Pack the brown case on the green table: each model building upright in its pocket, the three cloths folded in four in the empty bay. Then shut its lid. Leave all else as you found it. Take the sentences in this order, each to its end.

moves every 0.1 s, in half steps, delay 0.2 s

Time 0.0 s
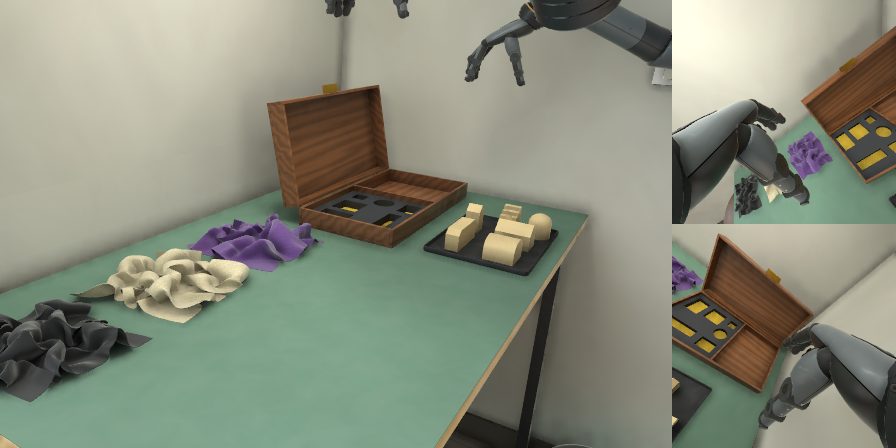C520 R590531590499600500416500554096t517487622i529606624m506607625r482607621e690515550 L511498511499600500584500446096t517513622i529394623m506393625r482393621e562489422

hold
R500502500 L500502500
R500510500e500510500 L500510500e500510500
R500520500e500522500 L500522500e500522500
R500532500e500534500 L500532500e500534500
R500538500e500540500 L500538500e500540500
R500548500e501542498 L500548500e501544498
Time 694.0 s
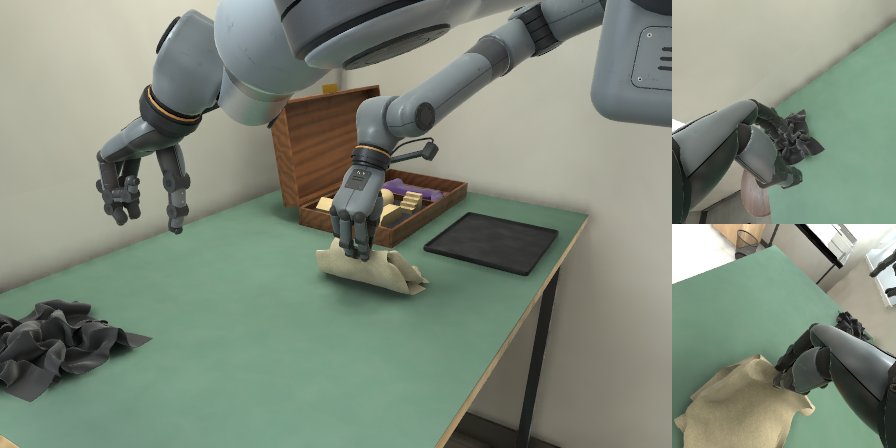C520 R511591468506599510450512414000t516535625i524551625m506551625r486543557e589502525 L441560415501600500589500454060t517491624i527415624m506415624r487460566e500493322

R508472515
R511468519498502499500
R513464519498502499500
R514462522497502501500
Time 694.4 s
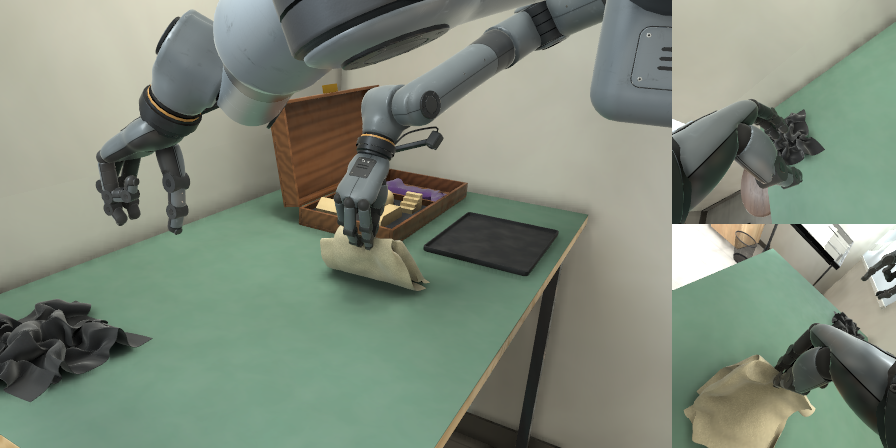C520 R513586470505599510449511415000t516535625i524551625m506551625r486543557e593499527 L441560415501600500589500454060t517491624i527415624m506415624r487460566e500493322

R514458522497502501500
R515454525497504501500e529464514
R515450525497510501500e532460513
R513446524497516501500
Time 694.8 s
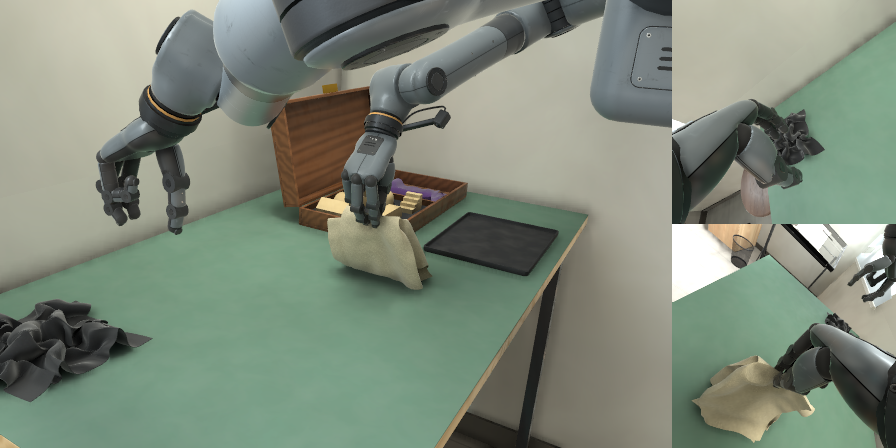C520 R516578475505600508448510415000t516535625i524551625m506551625r486543557e598493530 L441560415501600500589500454060t517491624i527415624m506415624r487460566e500493322

R513442524497520501500
R513442524497524501500
R512442526497528501500
R512448526497530501500
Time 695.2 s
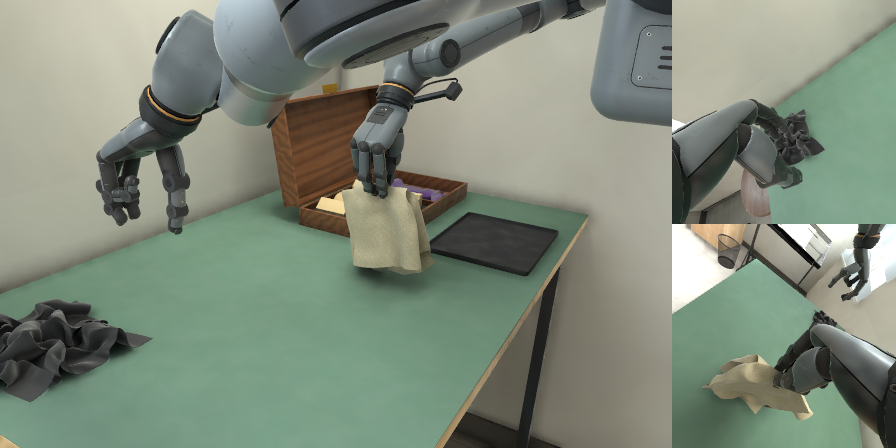C520 R519566480504600506439507421000t516535625i524551625m506551625r486543557e607485533 L441560415501600500589500454060t517491624i527415624m506415624r487460566e500493322

R511464527498530504500
R511480527499530502500
R509488528499530502500
R509490528501530503500
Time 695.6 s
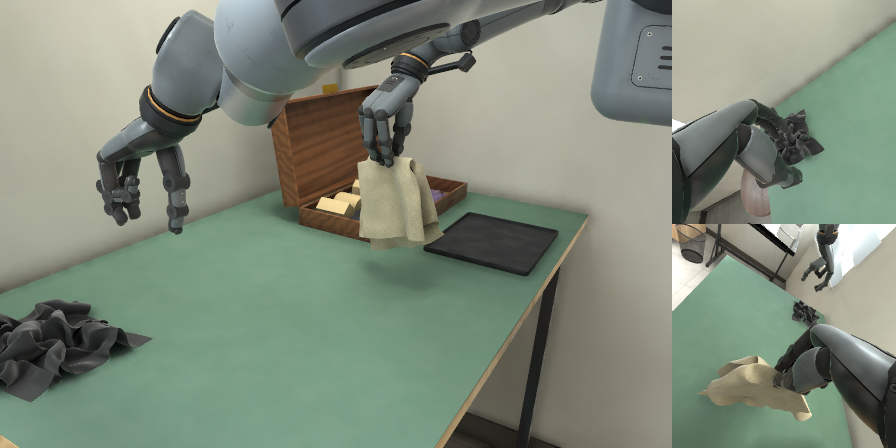C520 R522556486504600503423505437000t516535625i524551625m506551625r486543557e617478533 L441560415501600500589500454060t517491624i527415624m506415624r487460566e500493322

R511492529499530502500
R511492529499530502500
R511492527502530501500
R510490527502530501500
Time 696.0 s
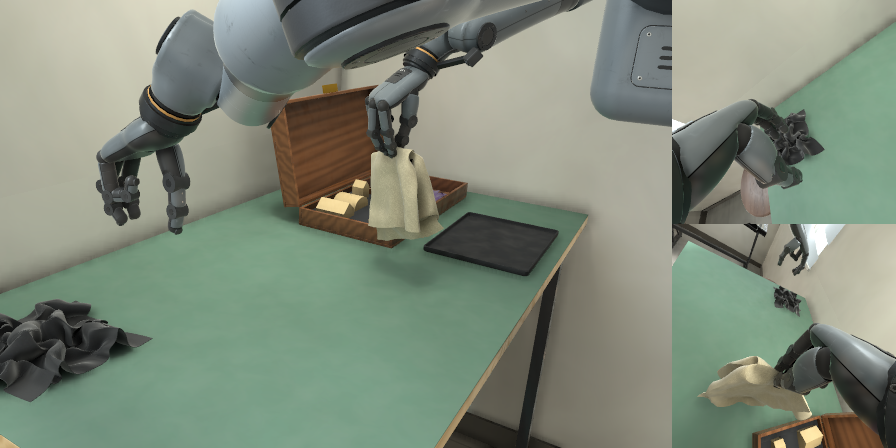C520 R523553492503600502410504456000t516535625i524551625m506551625r486543557e624476533 L441560415501600500589500454060t517491624i527415624m506415624r487460566e500493322

R509492528499530502500
R509492528499530502500
R511492527501530503500
R511492529501530503500
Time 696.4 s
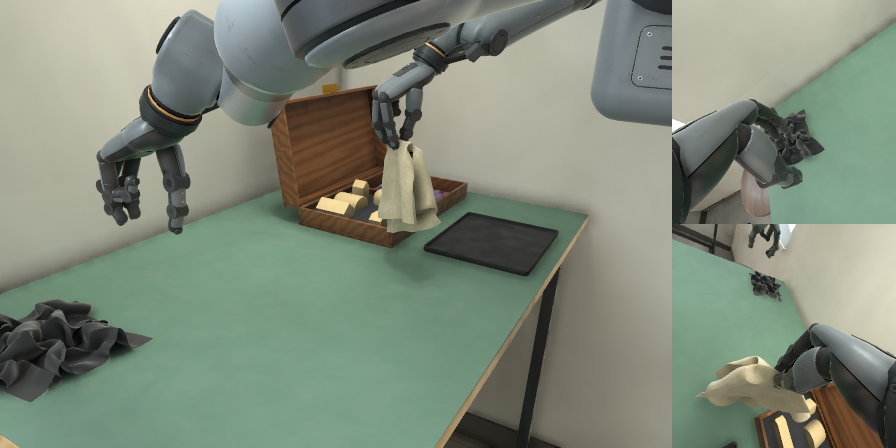C520 R525551499503600501403503478000t515535625i524551625m506551626r486543557e630474531 L441560415501600500589500454060t517491624i527415624m506415624r487460566e500493322

R511492529499530502500
R509492528499530502500
R510492527499530502500
R509492528502530501500
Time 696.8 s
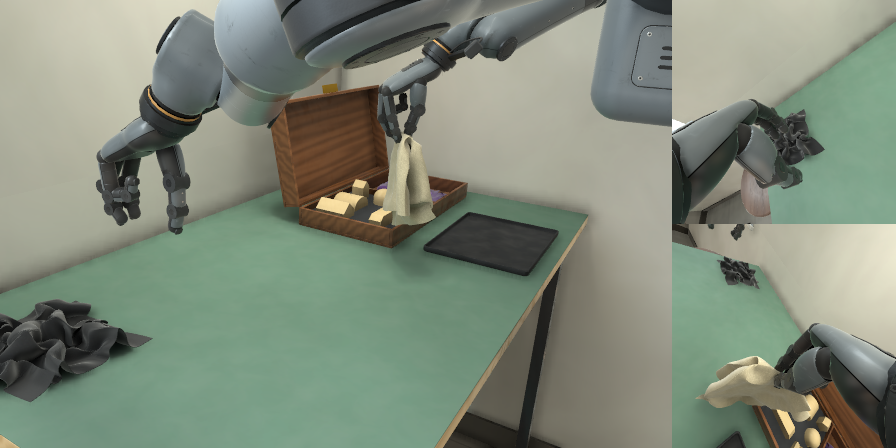C520 R528549505501600500400501501000t515535625i524551625m506551626r486543557e634472530 L441560415501600500589500454060t517491624i527415624m506415624r487460566e500493322

R507496528502530501500
R506498529502530501500
R504500533502530501500
R503500532500530500500
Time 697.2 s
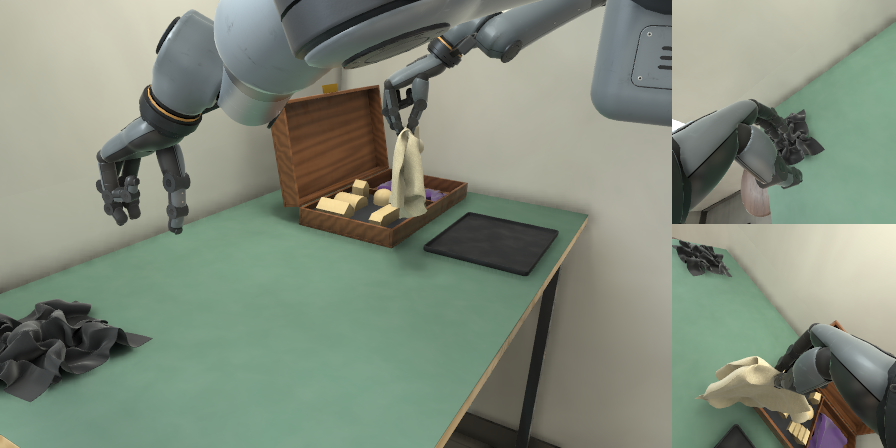C520 R529548511500600500403500523000t515535625i524551625m506551626r486543557e637471529 L441560415501600500589500454060t517491624i527415624m506415624r487460566e500493322

R501500531500530500500
R501500531502530501500
R501500531502530501500
R503502532502530501500e492504503
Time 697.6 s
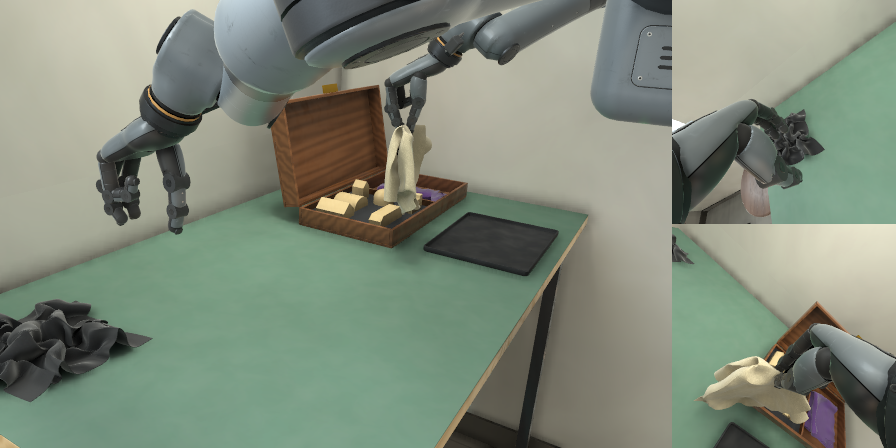C520 R530548518500600500411500545000t515535625i524551625m506551626r486543557e637472529 L441560415501600500589500454060t517491624i527415624m506415624r487460566e500493322

R503502532502530501500e489500504
R503500532502530501500e488506503
R501500531502530501500
R503500532502530501500
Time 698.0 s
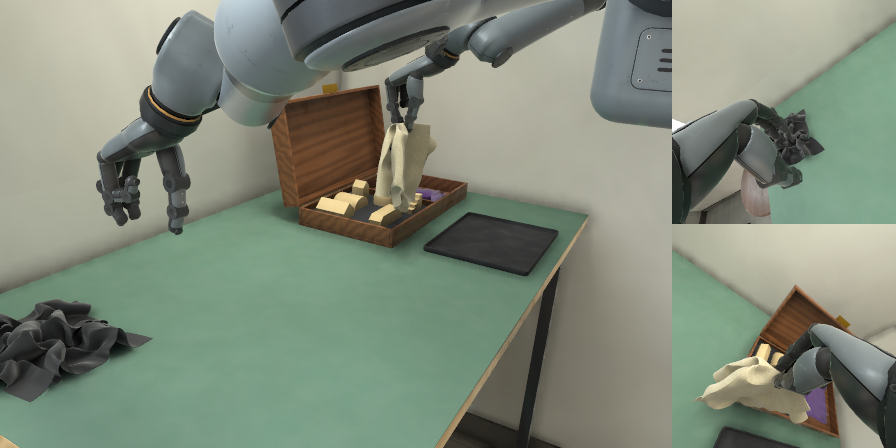C520 R530549525499600501423499564000t514535625i524551625m506551626r486543557e635473530 L441560415501600500589500454060t517491624i527415624m506415624r487460566e500494322

R503498532502530501500
R502500529502530501500
R501502531502530501500
R501502531500530500500
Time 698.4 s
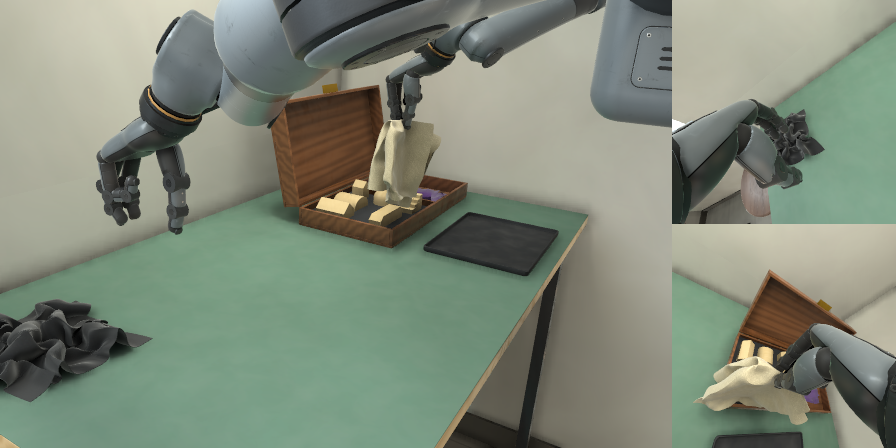C520 R530548532499600502440498580000t514535625i524551625m506551626r486543557e633476531 L441560415501600500589500454060t517491624i527415624m506415624r487460566e500494322

R503500532500530500500
R503500532502530501500
R503500532503530499500
R501500531503530499500
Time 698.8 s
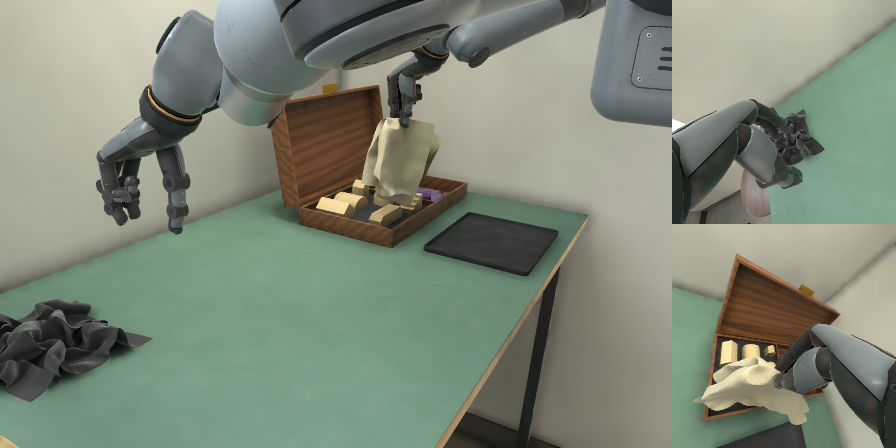C520 R531549539499600502460498592000t514535625i524551625m506551626r486543557e629478532 L441560415501600500589500454060t517491624i527415624m506415624r487460566e500493322

R501500531502530501500
R501500531502530501500
R500500533502530501500
R498502532502532501500
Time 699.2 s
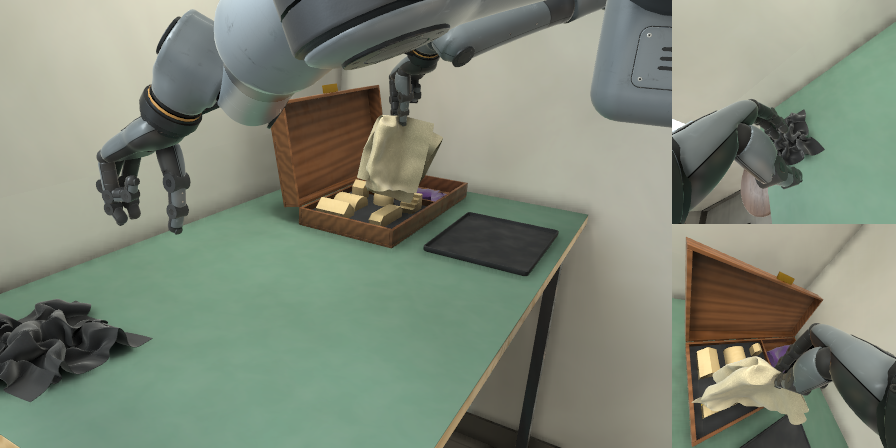C520 R531549546500600503482497598000t514536625i524551625m506551626r486543557e625482532 L441560415501600500589500454060t517491624i527415624m506415624r487460566e500493322

R498500532502532501500e468510503
R499500530501530498500
R499500530501528498500
R498502528502526501500
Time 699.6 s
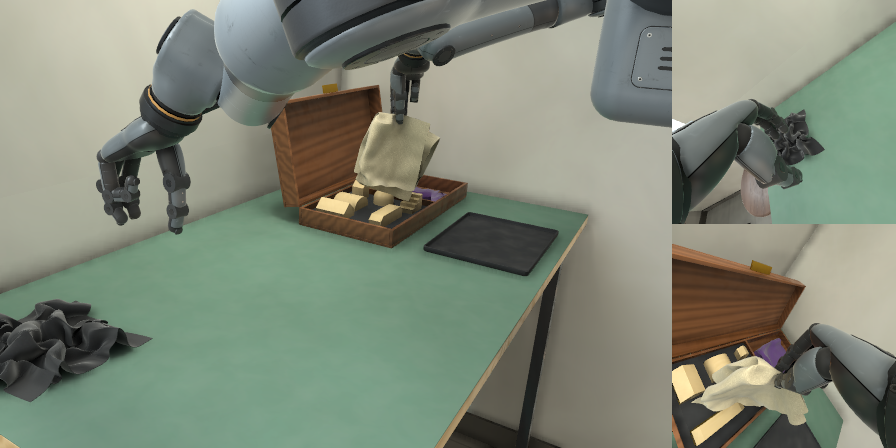C520 R531549554500600504505496600000t514536625i524551625m506551626r486543557e620485533 L441560415501600500589500454060t517491624i527415624m506415624r487460566e500493322

R499500526502524501500
R500500524500524500500
R500500524502522501500
R499500522503520499500
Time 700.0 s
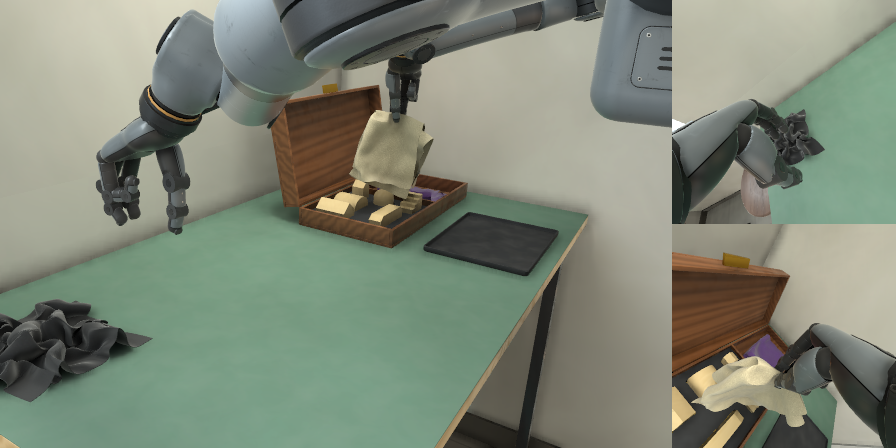C520 R530550560501600504525495597000t514536625i524551625m506551626r486543557e614487533 L441560415501600500589500454060t517491624i527415624m506415624r487460566e500493322

R499500517503518499500
R499500517500516500500
R499500515500514500500
R500500513502514501500
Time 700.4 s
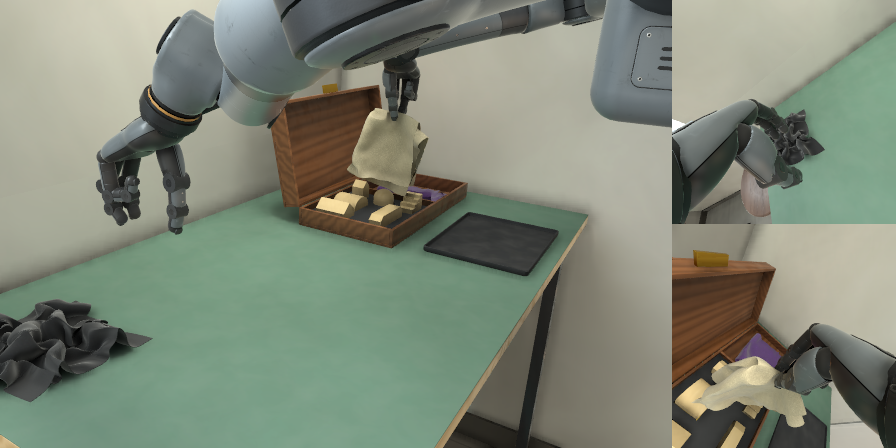C520 R530550565503600505540494591000t514536625i524551625m506551626r486543557e609489533 L441560415501600500589500454060t517491624i527415624m506415624r487460566e500493322

R499500511502512501500
R499500511500510500500
R500500509500508500500 L500500500
R501500507500506500500
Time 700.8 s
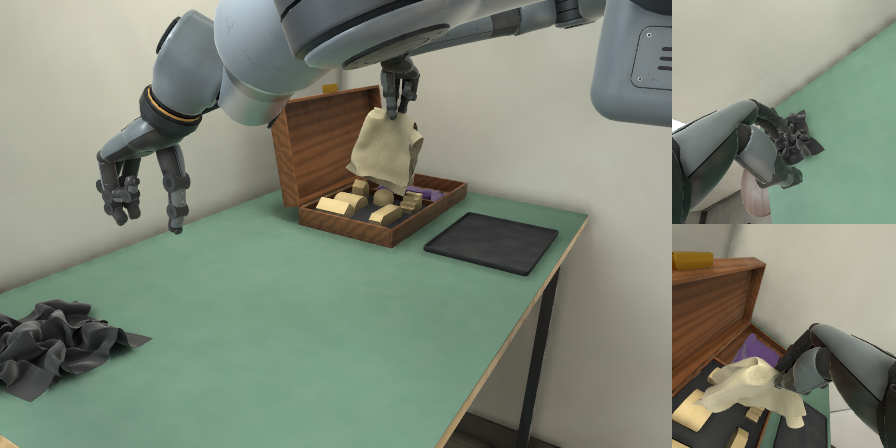C520 R530550568503600505549494587000t514536625i524551625m506551626r486543557e606491532 L441560415501600500589500454060t517491624i527415624m506415624r487460566e500493322

R500500504
hold
hold
hold
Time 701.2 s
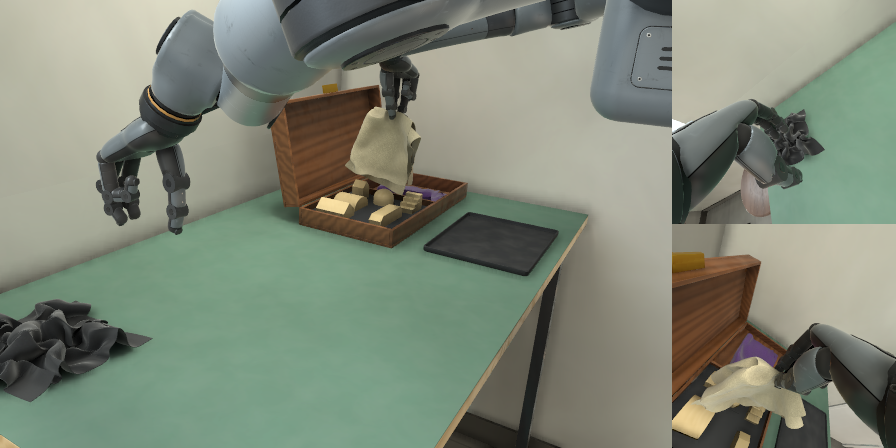C520 R530550569503600505553495585000t514536625i524551625m506551626r486543557e605491532 L441560415501600500589500454060t517491624i527415624m506415624r487460566e500494322

hold
hold
hold
hold
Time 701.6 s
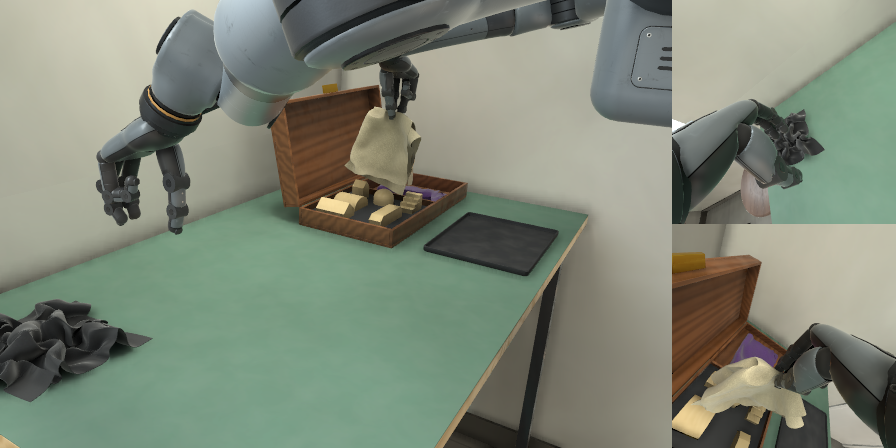C520 R530550569503600505553494585000t514536625i524551625m506551626r486543557e605491532 L441560415501600500589500454060t517491624i527415624m506415624r487460566e500494322

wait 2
R501500503
R502502505
R503504508
R504506511
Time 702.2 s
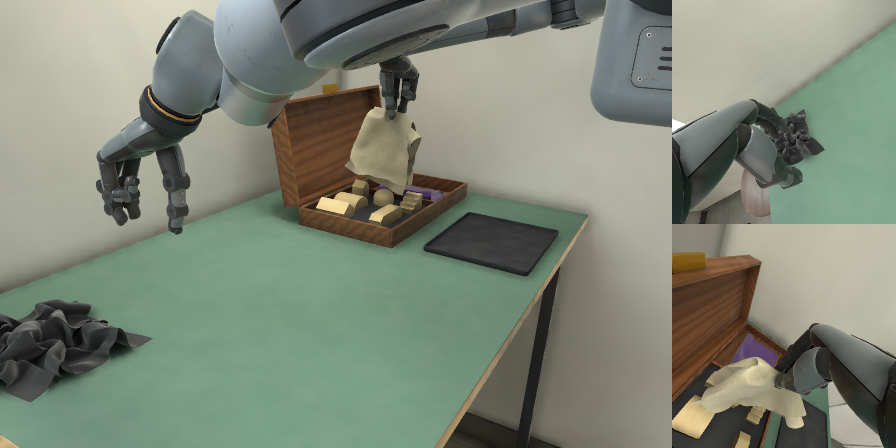C520 R530550570503600505553494585000t514536625i524551625m506551626r486543557e605491532 L441560415501600500589500454060t517491624i527415624m506415624r487460566e500494322

R506506511
R505508513
R506508516
R505510518
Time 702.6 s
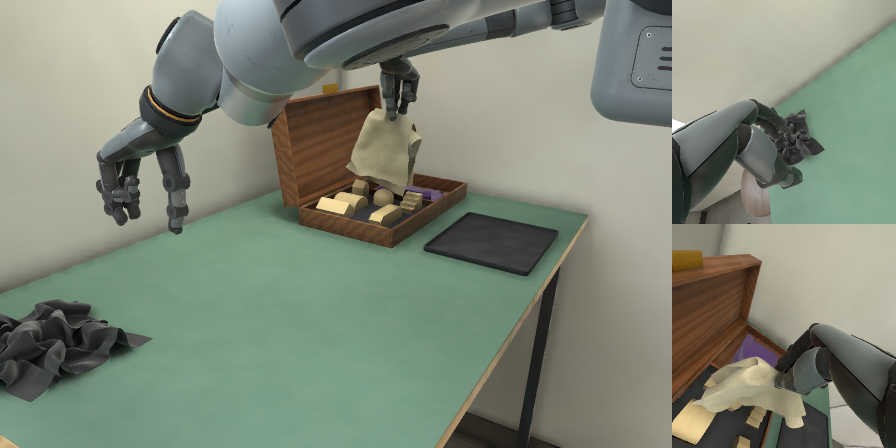C520 R530552572503600505553494585000t514536625i524551625m506551626r486543557e605491532 L441560415501600500589500454060t517491624i527415624m506415624r487460566e500494322

R507512519e497496501
R509514519
R509514522
R509520519
